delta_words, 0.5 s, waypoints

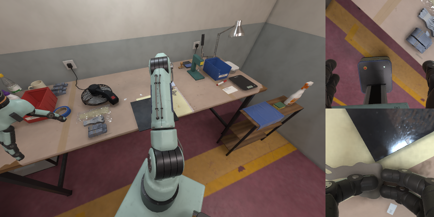R 14 705 846, 2 100 0, -98 2 20, 2, tips 0 -14 157, 15 10 158, -15 11 158. L -503 438 253, 0 100 0, 41 0 91, 152, tips 0 92 177, 15 -91 178, -15 -91 178. Camera 705, 0 74 67, 100 0 0

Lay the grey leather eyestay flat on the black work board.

R right 1 up 18 tipaway 0t500500501i500500501m500499500 L right 0
